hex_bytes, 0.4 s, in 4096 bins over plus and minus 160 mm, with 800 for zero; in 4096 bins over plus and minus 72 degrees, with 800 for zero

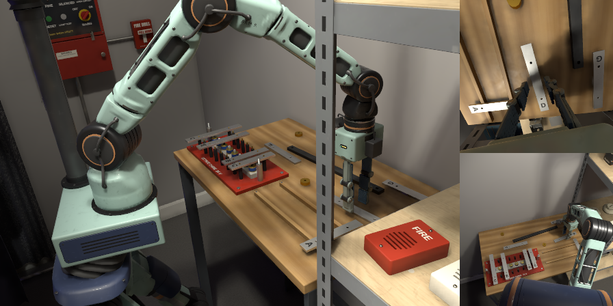R 244 539 806, 0 100 -1, 82 0 57, 41. Base. Camera 577, -4 44 90, 99 10 0

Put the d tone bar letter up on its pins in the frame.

800807899800800800E1B800800800
